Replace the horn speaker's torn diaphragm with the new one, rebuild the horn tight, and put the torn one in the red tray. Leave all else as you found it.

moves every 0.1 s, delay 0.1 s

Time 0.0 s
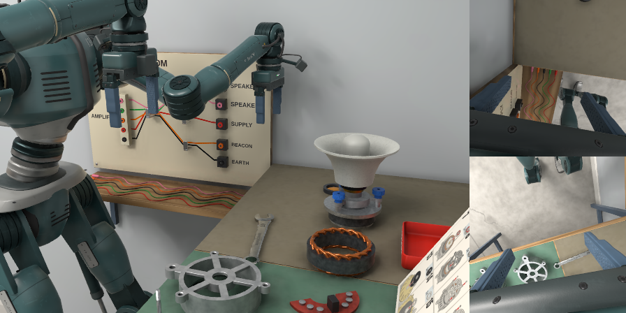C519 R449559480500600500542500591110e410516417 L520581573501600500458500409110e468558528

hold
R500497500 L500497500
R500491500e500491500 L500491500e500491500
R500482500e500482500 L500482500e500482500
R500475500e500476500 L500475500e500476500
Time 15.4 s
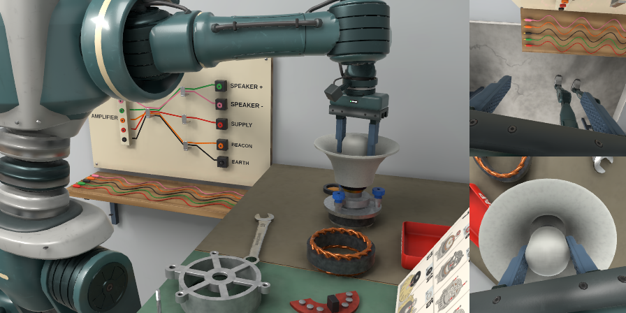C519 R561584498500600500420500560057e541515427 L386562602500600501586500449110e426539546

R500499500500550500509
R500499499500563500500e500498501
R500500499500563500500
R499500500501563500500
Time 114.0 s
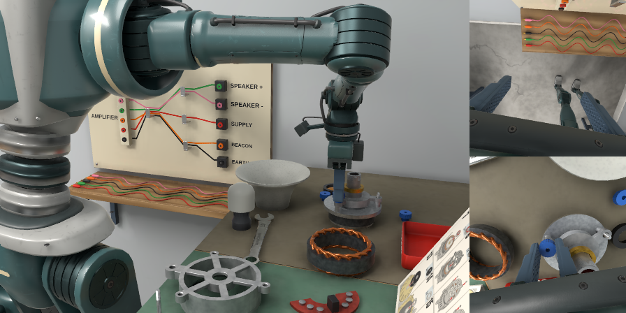C519 R551605490500600500512500599024e540519422 L386562602500600501586500449110e426538546

R500500500499437500500
R500500500499436500500
R500500500499446500500
R500500500499469500500
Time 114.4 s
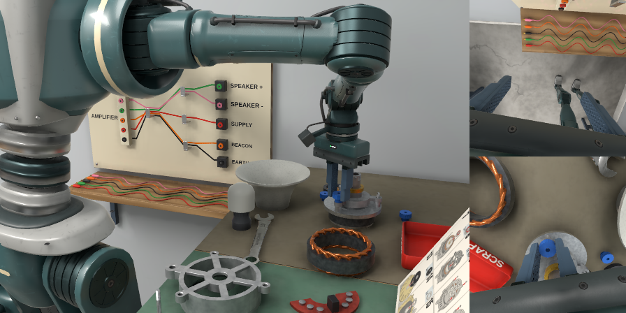C519 R551605489500600500430500572024e540519422 L386562602500600501586500449110e426538545

Re501497502
hold
hold
R500500500500525499510
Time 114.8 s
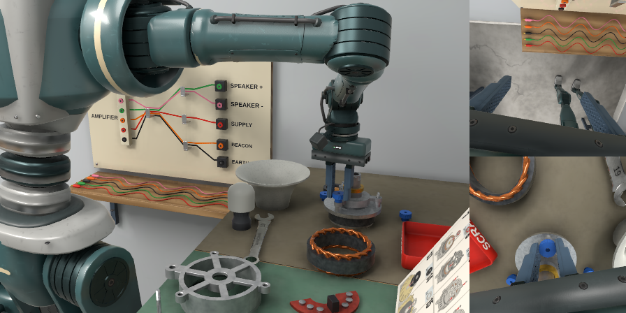C519 R551605489500600500413500550024e540518423 L386562602500600501586500449110e426537545

R500500500500550500509
R500500500500562500500
R500500500500562500500e500498502 Le501500500
R500500500500563500500
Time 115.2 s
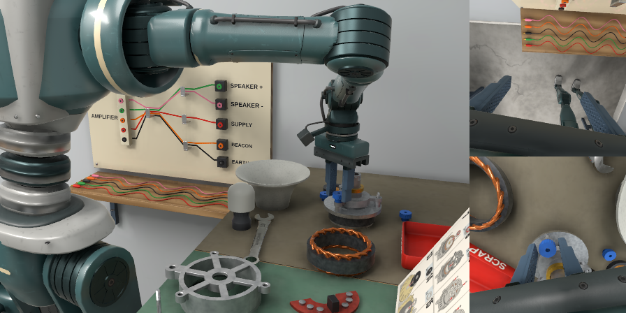C519 R551605490500600500453500588033e540519422 L386562602500600501586500449110e426538545

R500500500501563500500
R500500500500564500500
R500500500500564500500
R501500500500564500500
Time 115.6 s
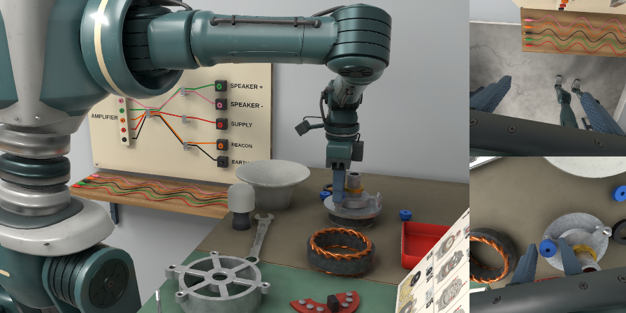C519 R551605490500600500540500592033e540518422 L386562602500600501586500449110e426538545

R501500500501563500500e501499500
R500500500501563500500 Le498504501
R499500500501563500500
R500500500500563500500
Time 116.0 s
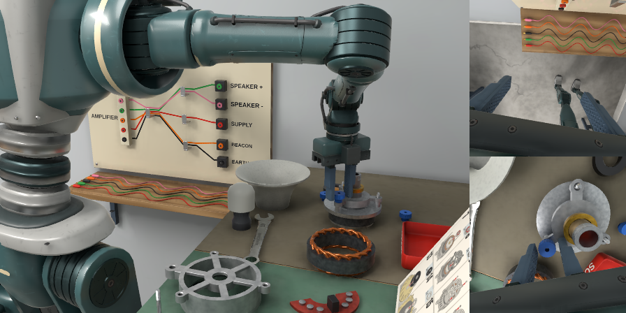C519 R551605490500600500597500526033e540518422 L386562602500600501586500449110e426538546

R500500500500563500500e501499502
R500500500500563500500
R500500500500564500500
R500500500500563500500
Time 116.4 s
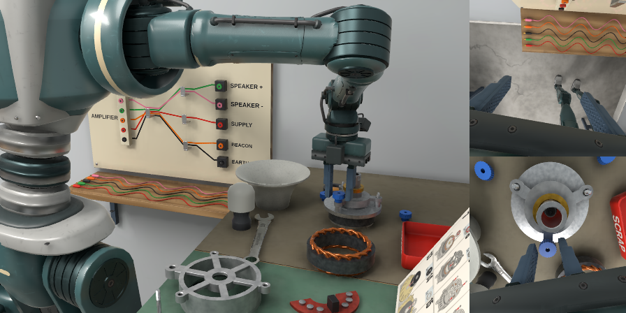C519 R551605490500600500580500440033e540519422 L386562602500600501586500449110e425538546

R500500500501562500500e501499500
R500500500501562500500
R500500500500563500500
R500500500500564500500
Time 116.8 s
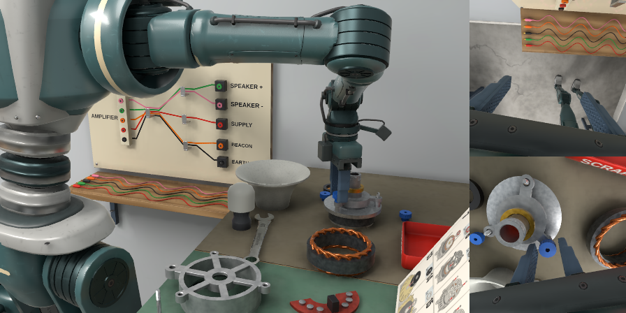C519 R551605490500600500504500400033e540519422 L386562602500600501586500449110e425538546

R500500500500563500500
R500500500500564500500e501499500
R500500500500555500487
R500500500500514500500
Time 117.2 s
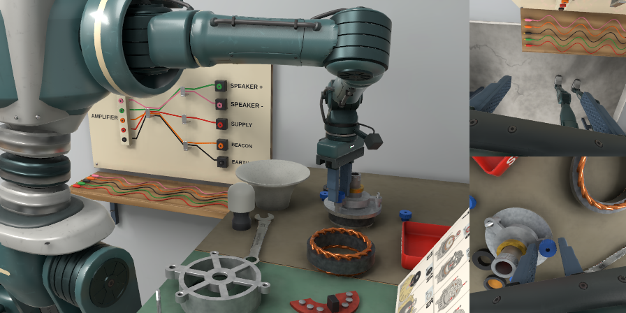C519 R551605489500600500424500435033e540519422 L386562602500600501586500449110e425538546

R500500500500468500500
R500500500500442500500e501498500
R500500500500436500500
R501500500499436500494
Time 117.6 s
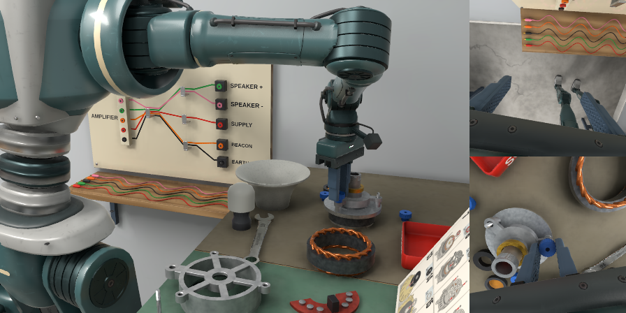C519 R551605490500600500439500421025e540519422 L385562602500600501586500449110e425538546

R501500500499436500500
R501500500499438500500
R501500500499437500500e501498501
R501500500499436500500
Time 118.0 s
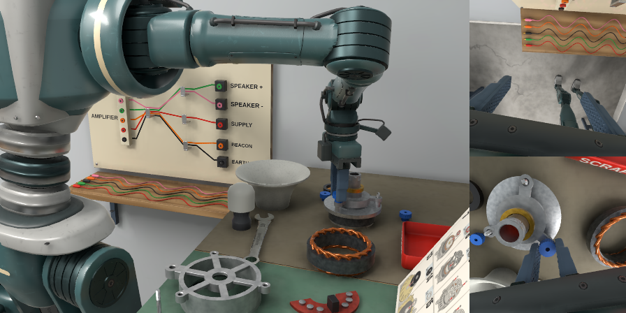C519 R551605489500600500525500403024e540519422 L385562602500600501586500449110e425538546

R501500500499437499500
R501500501500437499500
R501500501500436499500e500497502 Le500500501
R500500501500437499500
